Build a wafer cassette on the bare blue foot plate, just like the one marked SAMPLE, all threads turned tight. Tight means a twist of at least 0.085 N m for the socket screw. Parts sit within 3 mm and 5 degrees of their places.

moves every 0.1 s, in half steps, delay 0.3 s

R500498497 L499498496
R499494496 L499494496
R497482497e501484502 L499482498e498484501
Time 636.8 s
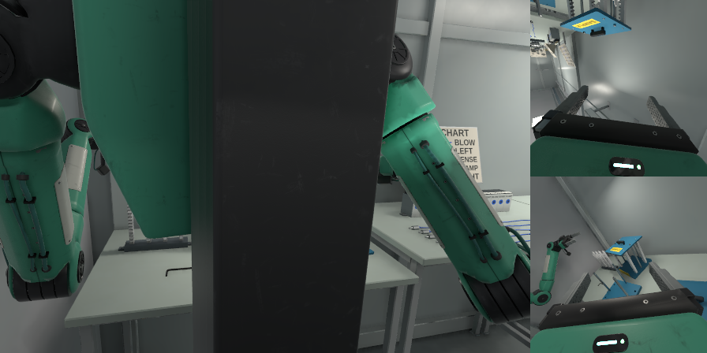C513 R562544476416517552554532578110e597565360 L413528493557510581420484558110e407575375

R497466497e498468501 L499466498e500466500
R500452497e500454503 L497452497e501454502
R500444497e505454503 L499446496e498452504
R499444496e505454503 L499444496e497454505
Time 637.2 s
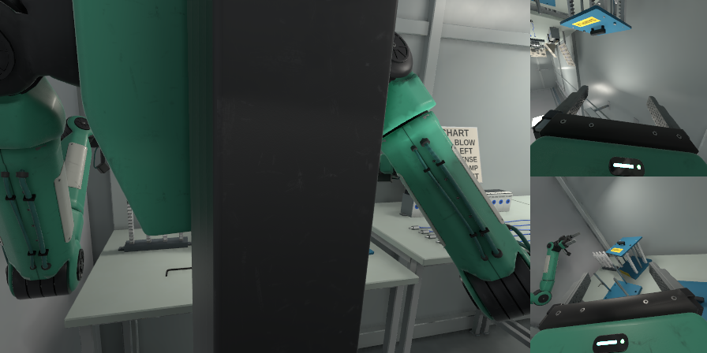C513 R562540476416517552554532578110e597562360 L413525493557510581420484558110e407571376

R497452497e503458503 L500452497e498456501
R499458498e498458501 L497458497e500458500
R499456498e500458503 L497456497e500456500
R500454497e500456500 L499456496e500456500
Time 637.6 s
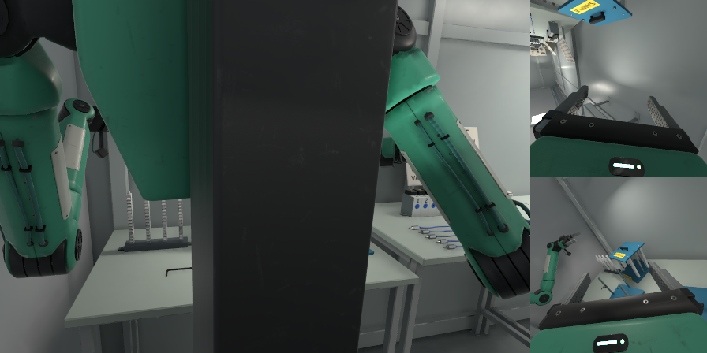C513 R562529476416517552554532577110e597552360 L414514493557510581420484558110e406562376

R499454496e501456502 L500454497e500456500
R499456496e500456500 L500456497e500456500
R499464496e496460498 L497464497e503458497
R499478498e494472500 L497480497e503472495
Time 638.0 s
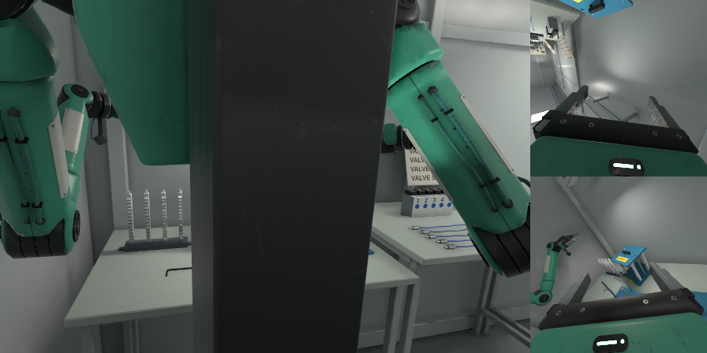C513 R562520476416517552555532577110e597543360 L414505493557510581420484558110e406553376

hold
hold
hold
R499496496
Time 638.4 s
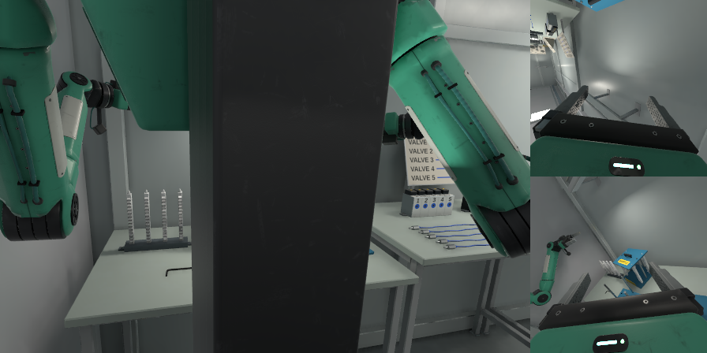C513 R562516476416517552555532577110e597537360 L413501493557510581420484558110e407547375

hold
B500497500
B498489500
B496479499
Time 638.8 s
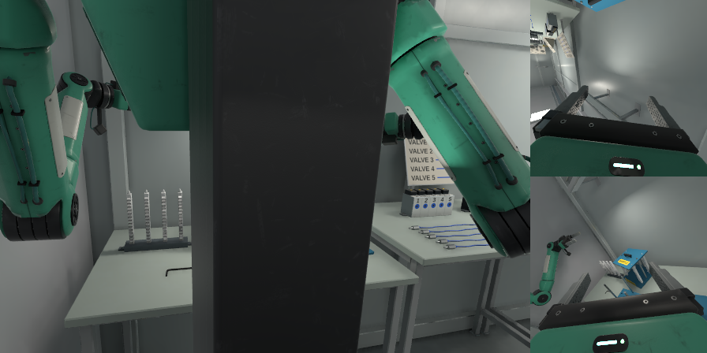C513 R562516476416517552554532577110e597537360 L413501493557510581420484558110e407547375

B495468499
B494458499
B492449499
B490442499
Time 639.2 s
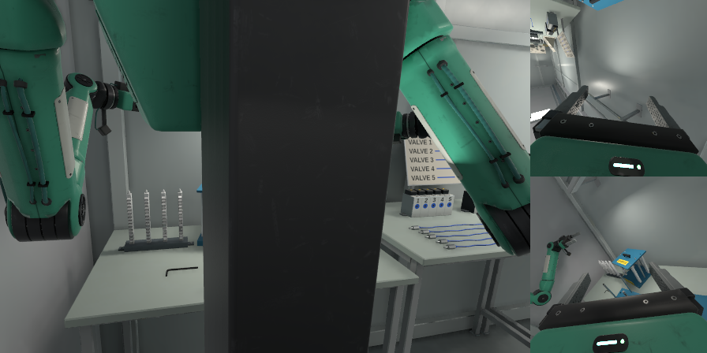C513 R569515477416517552555532577110e604537361 L420501495558510581420484559110e415547377

B489437499
B489434498
B489431498
B489431498
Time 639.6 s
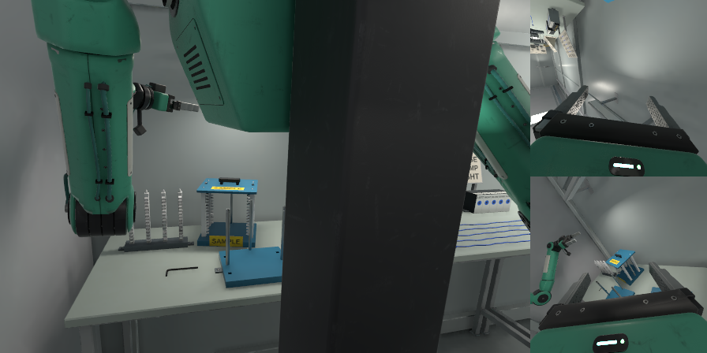C513 R593516483417517552555532577110e627537367 L445501501558510581421484559110e438547383

B489433498
B490437498
B491442499
B492450499
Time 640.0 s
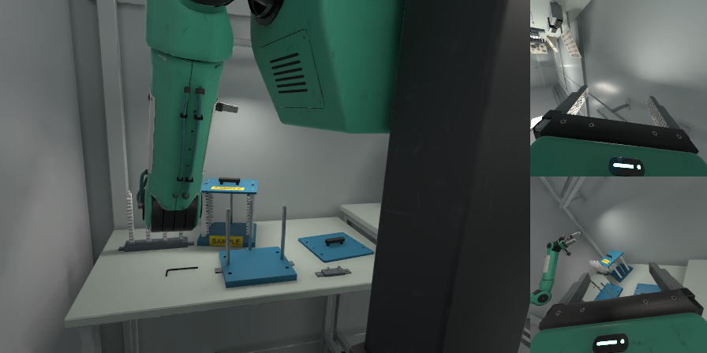C513 R623516490417517553555532577110e655537373 L474501509558511581421484559110e466547391

B493459499
B495468499
B497478499
B499490500
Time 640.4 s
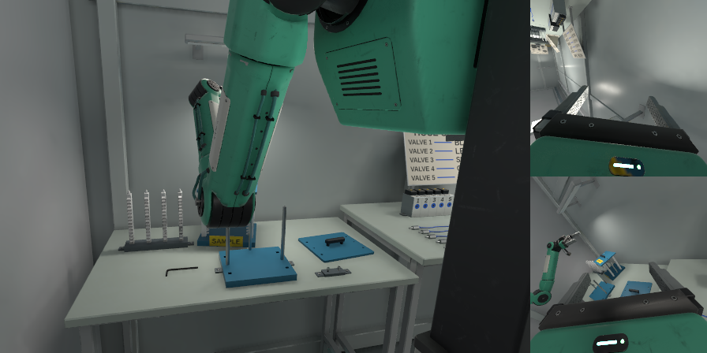C513 R644516495417517553555532577110e676537378 L496501514559511580421484559110e487547396

hold
hold
hold
hold
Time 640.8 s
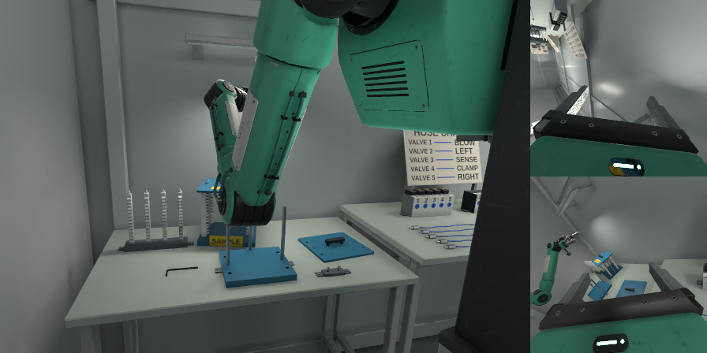C513 R650516496417517553556532577110e682537379 L501501516559511580421484559110e492547398

hold
hold
hold
hold
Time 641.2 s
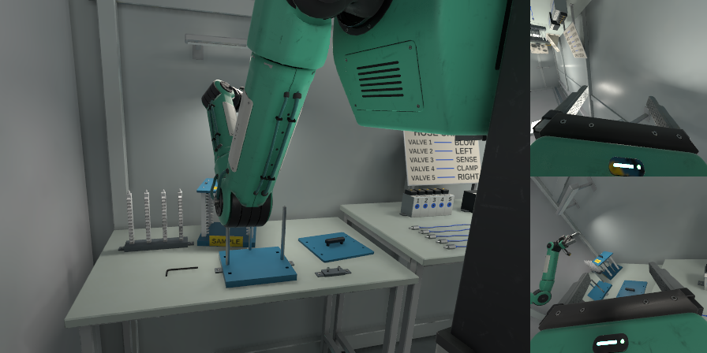C513 R649516496417517553556532577110e682537379 L501501516559510580421484559110e492547398

hold
hold
hold
L504498499501502504500
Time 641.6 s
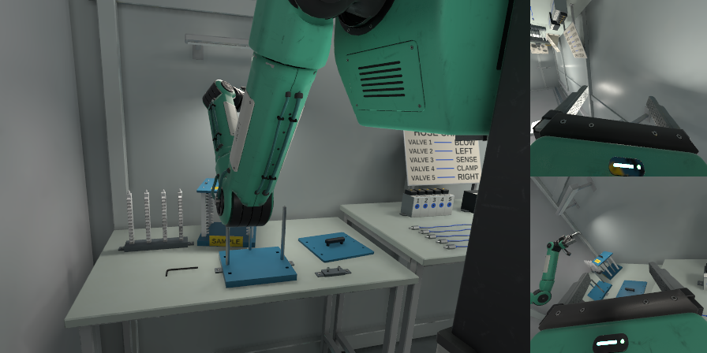C513 R649516496417517553556532577110e682537380 L501501516559510580421484559110e492547398

L510502505504504515500
L517506511508508525500e468488509
L524512516513512537500e452482512
L530518519514514548500e441474514
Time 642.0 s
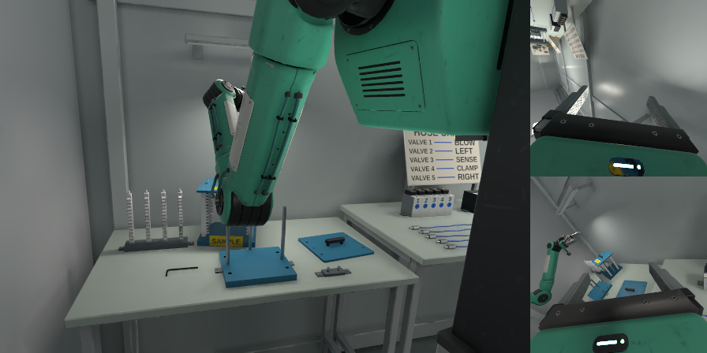C513 R649516496417517553556532577110e682537380 L502501516559512580423480560110e491546399

L529530522515518558500e432466516
L525544521518522568500e422458516
L513560518519526575500e415452514
L497574515519528581500e411444512
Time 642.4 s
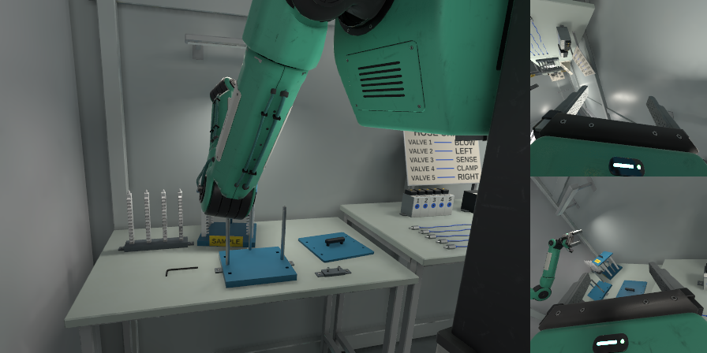C513 R649516496417517553556532577110e682537380 L508505521561525575441451564110e480541401

L474590509517530585500e407436508
L447602503515534586500e408430502
L420608495512536589500e408424497
L392608487508536587500e413422493
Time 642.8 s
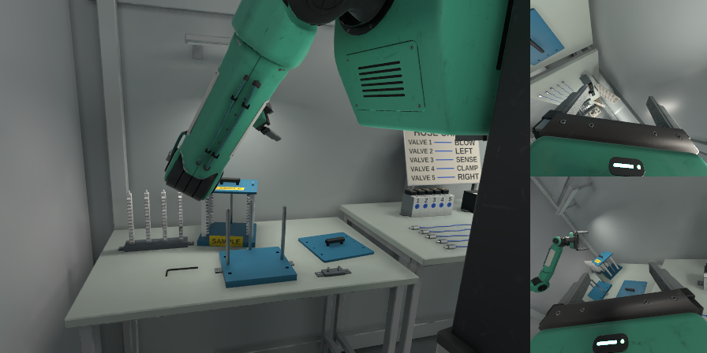C513 R649516496417517553556532577110e682537379 L508521525554549569492422562110e462530403

L368606478504536585500e417420486
L351596466499536579500e425422480
L338584457495534575500e434424475
L334572449492530567500e443430473
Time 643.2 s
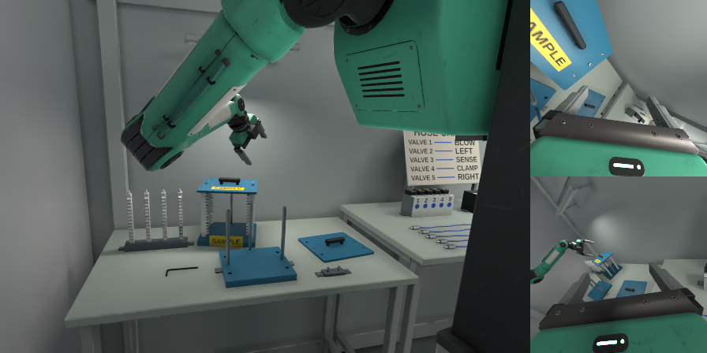C513 R649516496417517553556532577110e682538379 L488544524531572561555433551110e443514401

L341558446488526560500e454438473
L357542445487522550500e462448474
L377530447488520542500e469456476
L402522455490516532500e478466480
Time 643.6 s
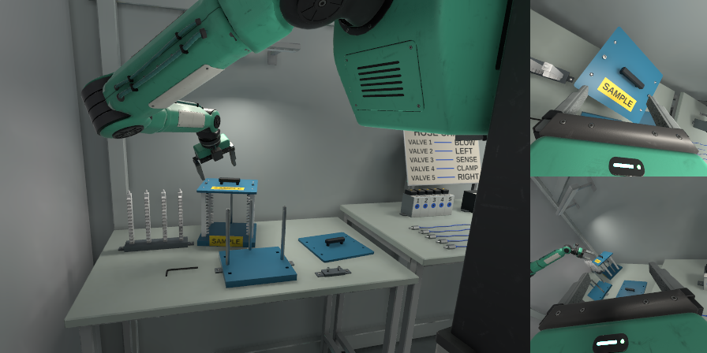C513 R649516496417517553556532577110e682537379 L454560514505585553589472536110e431500395

L432514466492510522500e487480488
L459506480495504512500e493488495
L484502490
hold
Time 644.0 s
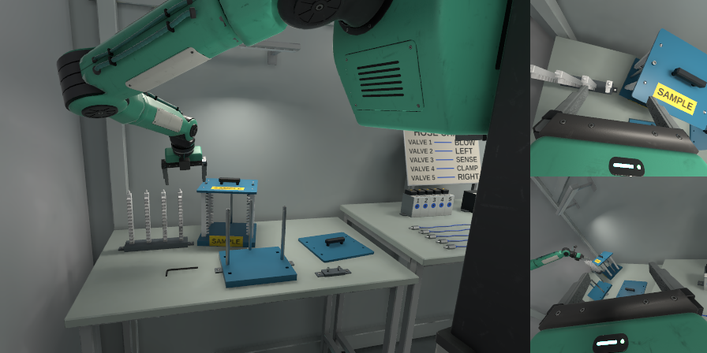C513 R649516496417517553556532577110e682537379 L432565505489587547596497526110e426492390

hold
hold
hold
hold
L503496497
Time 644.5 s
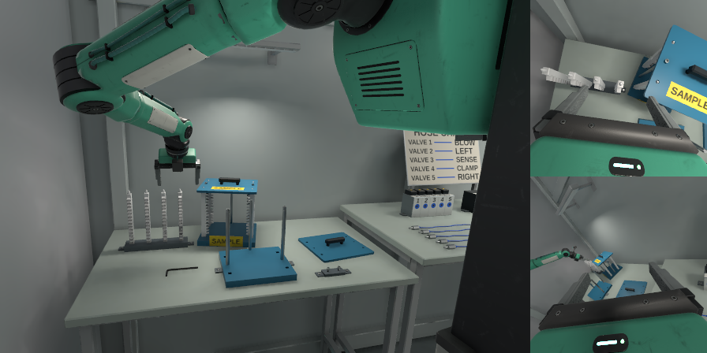C513 R649516496417517553556532577110e682537379 L430566504488588546597500526110e425492390

L505496496
L502496496
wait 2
L500500500500500500460
L501504502501502502460
L501510504501502502460
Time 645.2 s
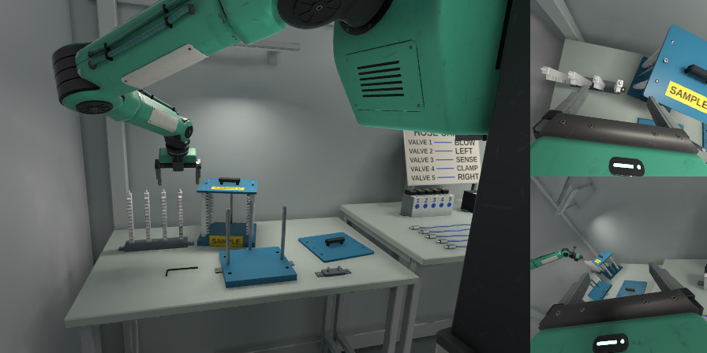C513 R649516496417517553556532577110e682537379 L430566504488588546597500526110e425492390

L501514504500500500464
L501516507500500500500
L499518508
L499520508501502502500
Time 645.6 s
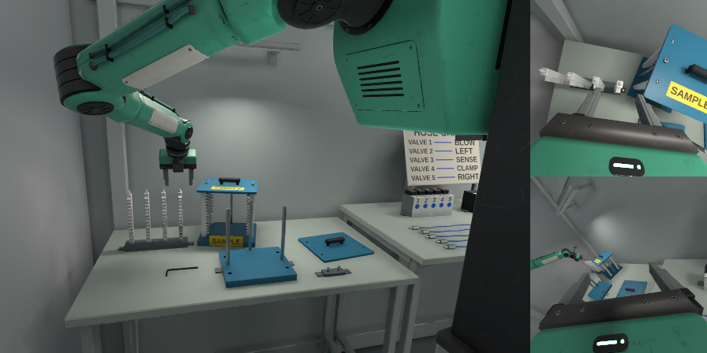C513 R649516496417517553556532577110e682537379 L430567505488588547597500525047e426493391

L499522511
L499528514
L496530517
L496532517
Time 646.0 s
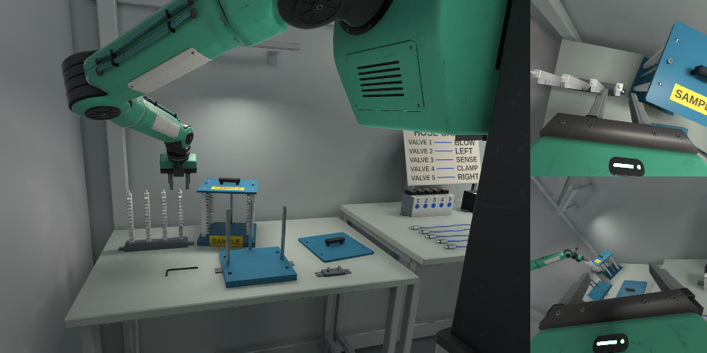C513 R649516496417517553556532577110e682537379 L430572507488587547597500525040e428495393

L497530515
L499524511
L498516507
L500506503
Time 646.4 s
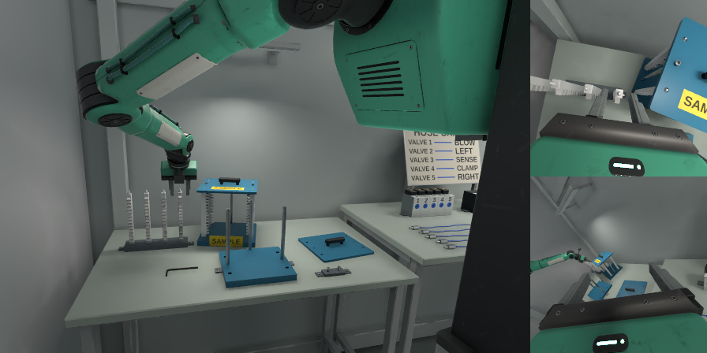C513 R649516496417517553556532577110e682537379 L429578511488587547597500524040e432499398

hold
hold
L499498498500500500460
hold
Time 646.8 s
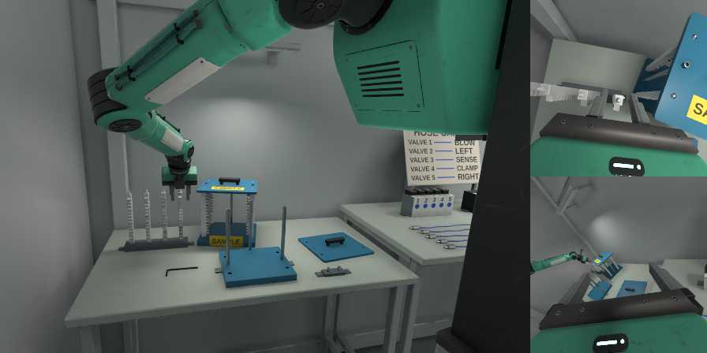C513 R649516496417517553556532577110e682537379 L429582513488587547597500524040e433500400

hold
hold
hold
hold
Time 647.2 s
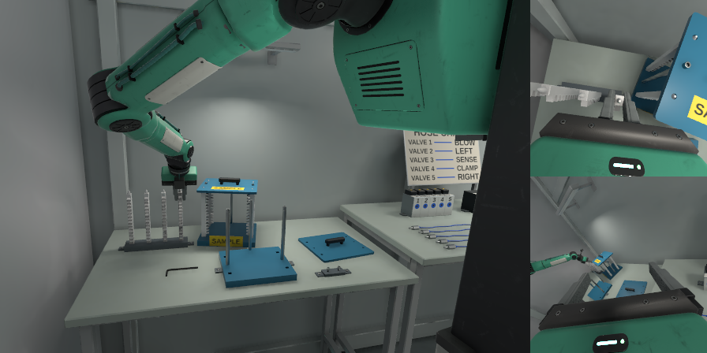C513 R649516496417517553556532577110e682537379 L429582513488587547597500524014e433500400

L500492497
L500486497
L500474497
L502464496e488480495
L508456488500506500500e481474487
L516454479500512500500
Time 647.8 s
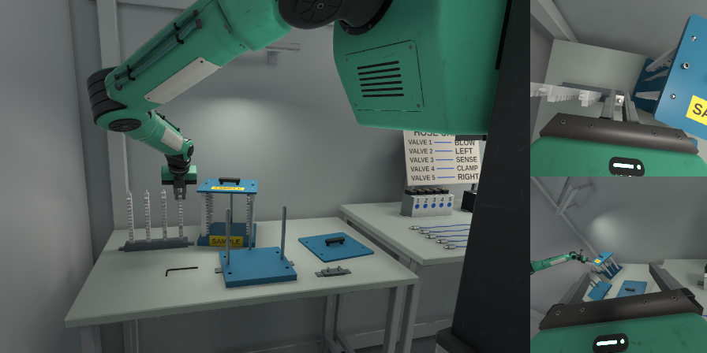C513 R649516496417517553556532577110e682537379 L429580513488587547597500524013e432499399

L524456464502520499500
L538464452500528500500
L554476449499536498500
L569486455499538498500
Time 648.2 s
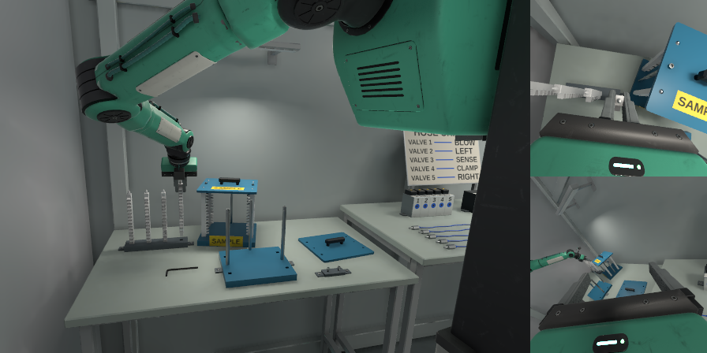C513 R649516496417517553556532577110e682537379 L431572510490587548598501519013e428494394

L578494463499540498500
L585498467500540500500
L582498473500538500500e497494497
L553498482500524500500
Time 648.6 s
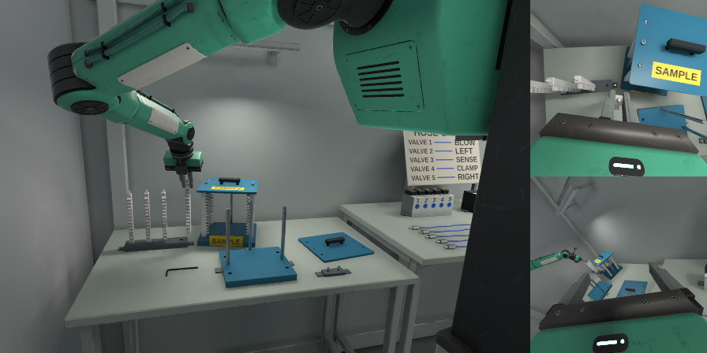C513 R649516496417517553556532577110e682537379 L443567500503587549600500494000e424492386

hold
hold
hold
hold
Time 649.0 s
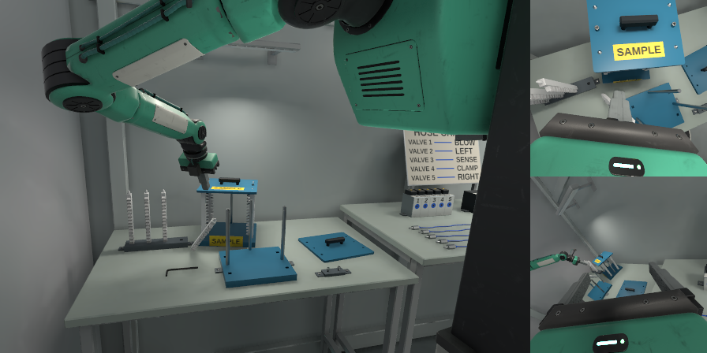C513 R649516496417517553556532577110e682537379 L456567496512587547596501473000e423491385

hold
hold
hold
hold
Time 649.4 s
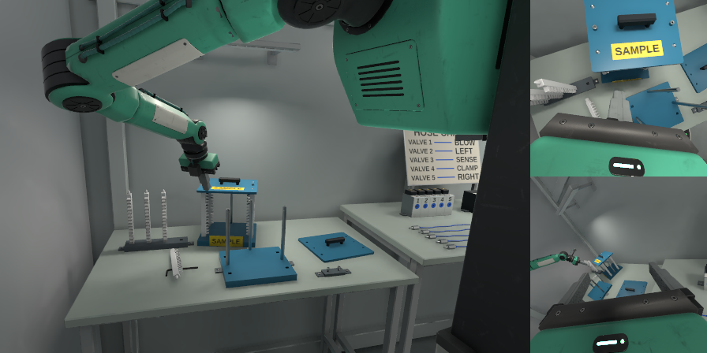C513 R649516496417517553556532577110e682537379 L456567496513587547596501473000e423491385

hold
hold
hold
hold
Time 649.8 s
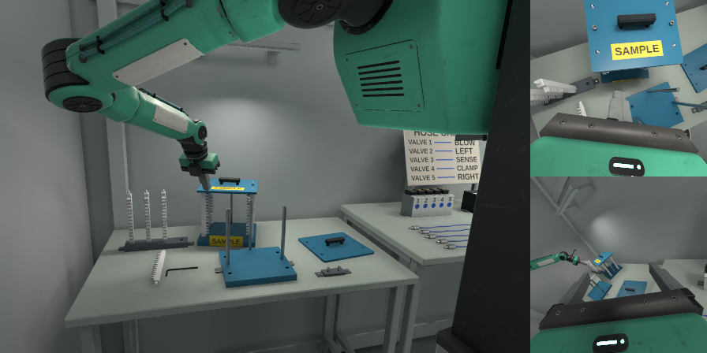C513 R649516496417517553556532577110e682537379 L456567496513587547596501473000e423491385

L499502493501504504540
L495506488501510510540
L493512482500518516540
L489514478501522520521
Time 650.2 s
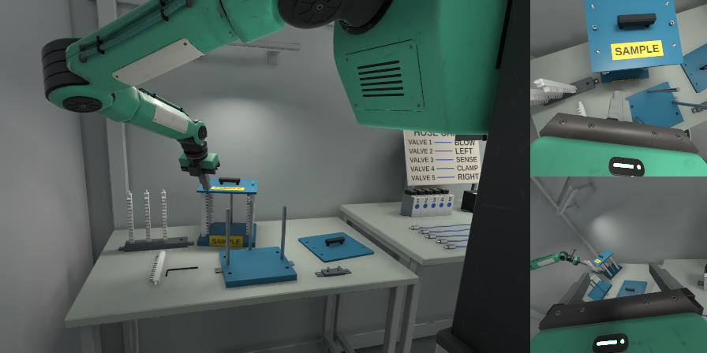C513 R649516496417517553556532577110e682537379 L456567496512587547596502472006e423491385

L486518475501526523500
L485520473501528526500
L485520473499530527500
L485522470499530527500
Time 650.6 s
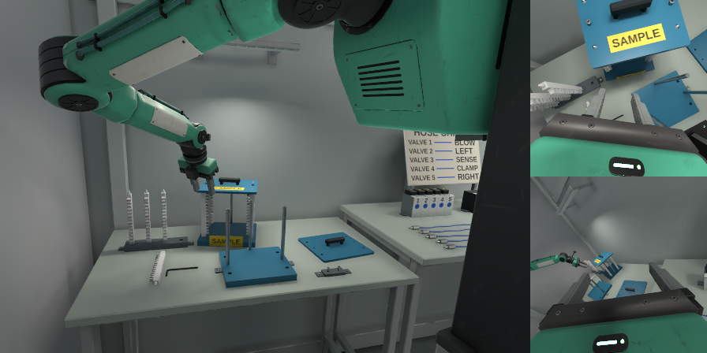C513 R649516496417517553556532577110e682537379 L453571492507589546590514458048e423490383

L484520472501530526500
L485520470501528526500
L485520473501528526500
L485522473499530527500
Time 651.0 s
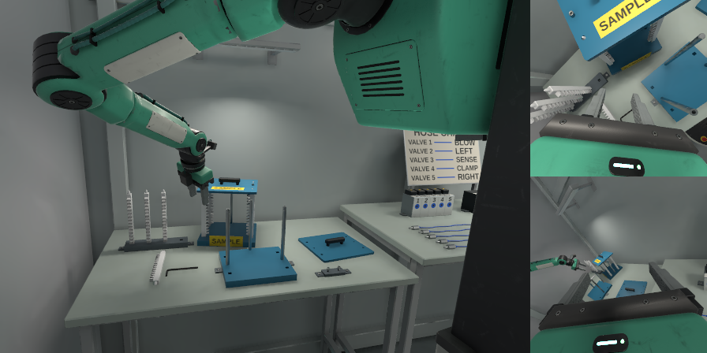C513 R649516496417517553556532577110e682537379 L450575486500589545574530440048e422490381

L485520473501530526500
L485518473501528526500
L485518473501528526500
L485520473501530526500e498496494
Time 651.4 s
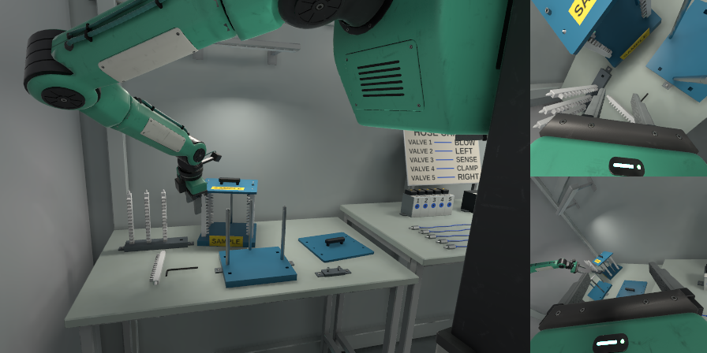C513 R649516496417517553556532577110e682537379 L447580481493589546553542426048e421489378

L485520473501530526500
L485518473502528527500
L486518475501528526500
L486520475499530527500
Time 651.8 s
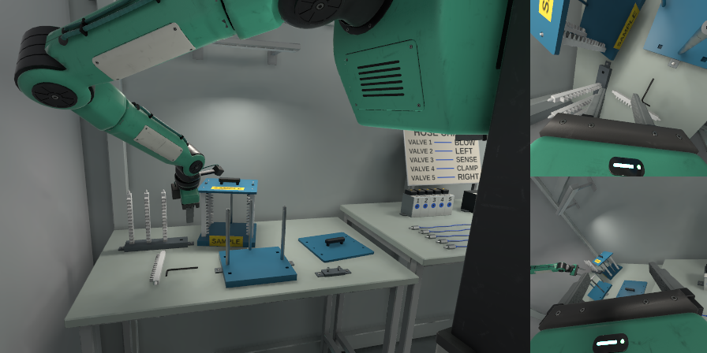C513 R649516496417517553556532577110e682537379 L444584476487586548527550418048e421489376

L486520475499530527500
L488520473501528526500
L486518475501528526500
L486518475501528526500
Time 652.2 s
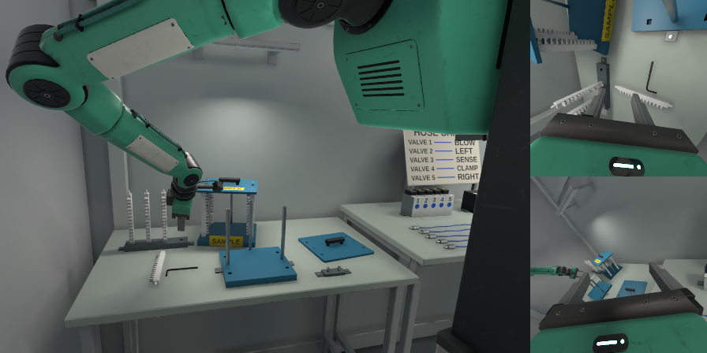C513 R649516496417517553556532577110e682537379 L441589471481583552499553415048e420490373

L486518475502530527500
L488518473501530526500
L488520473501530526500
L486518475501528526500
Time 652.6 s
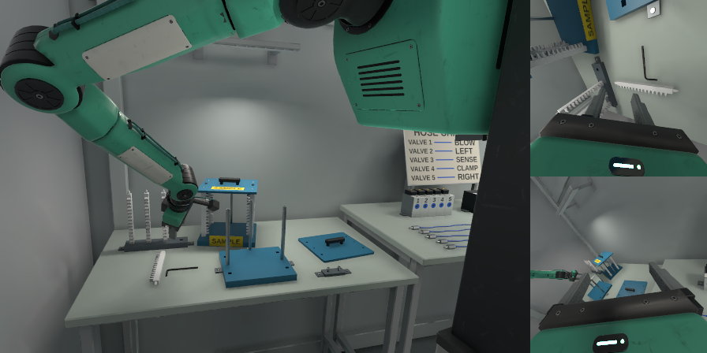C513 R649516496417517553556532577110e682537379 L438593466477579557472550418048e420491369

L486518475501528526500
L488518473501530526500
L489518475501530526500
L489518475501528526500
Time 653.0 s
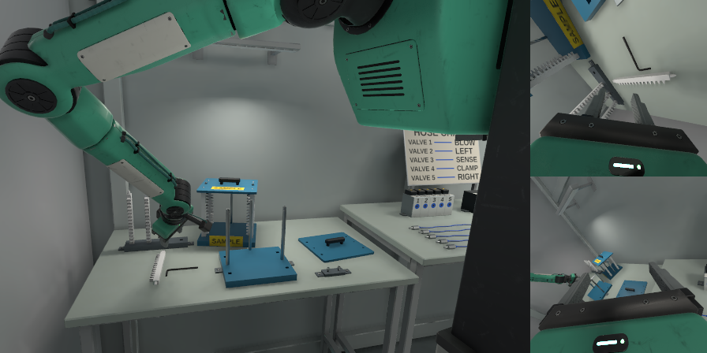C513 R649516496417517553556532577110e682537380 L435597461475574562446543427048e420492366

L488518476502528527500e502506490
L488520473502530527500
L489518475501530526500
L488518473501528526500
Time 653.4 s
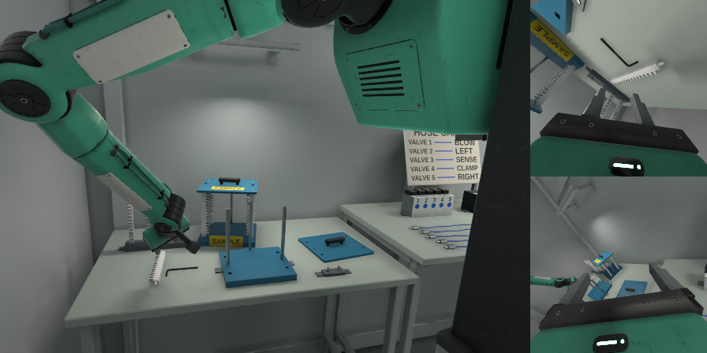C513 R649516496417517553556532577110e682537380 L433602456475569568425531441048e421494363

L489518475501528526500
L489518475501528526500
L491516477499528524500
L492516478501526523500
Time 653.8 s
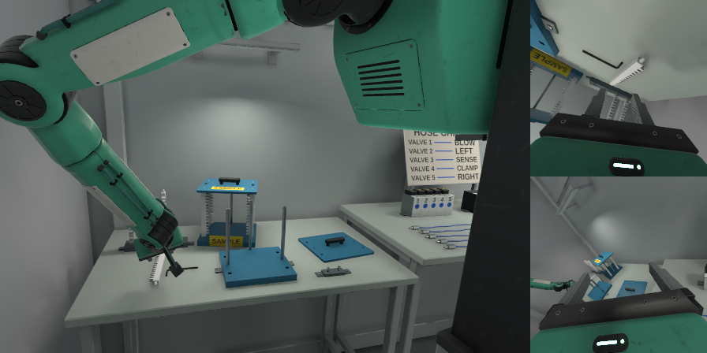C513 R649516496417517553556532577110e682537380 L430606451477564573410515459048e422496360

L494512484501518517500
L498506488501512510500
L498502494500506506500
hold
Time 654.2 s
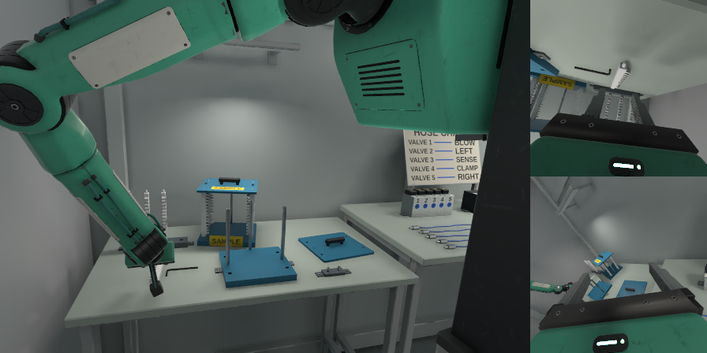C513 R649516496417517553556532577110e682537380 L428610447481561577403501475048e422497358

hold
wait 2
L501504504
L499510511502502499500
L496518519
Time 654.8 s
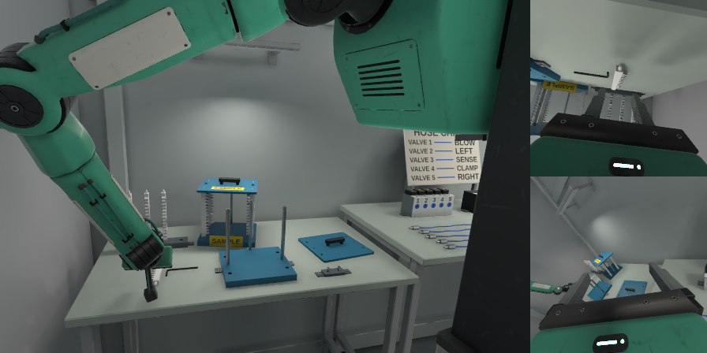C513 R649516496417517553556532577110e682537380 L428610446481561577402498478048e423498357

L492524522503502500500
L495528522504502499500
L496528517
L498524510
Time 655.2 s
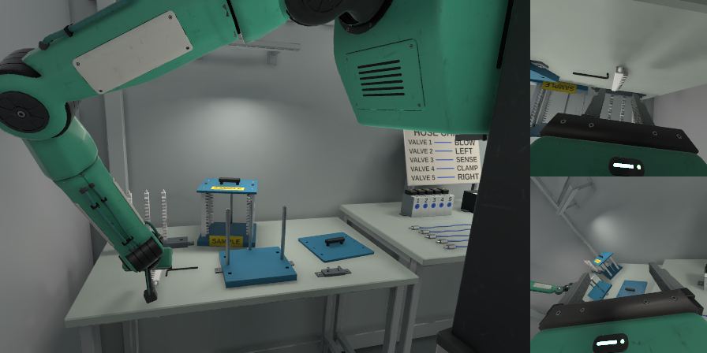C513 R649516496417517553556532577110e682537380 L427613449483560578402499479048e424501360

L500520506
L500516500500500500500e506510516
L502514499
L500510500
